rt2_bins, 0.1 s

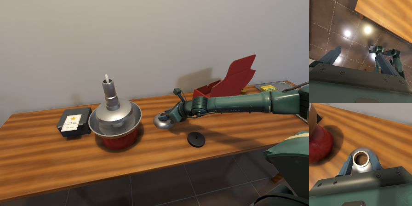R 537 -280 42, 66 36 -66, 48 -88 1, 47. L 342 471 269, 0 0 -100, 0 -100 0, 110. Base. Head -24 39. Camera 108 -35 515, 71 -32 -63, -41 -91 0

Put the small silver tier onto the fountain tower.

0 128 128 128 128 128 128 233 128 128 128 128 128 128 0 128 128 128 128 128
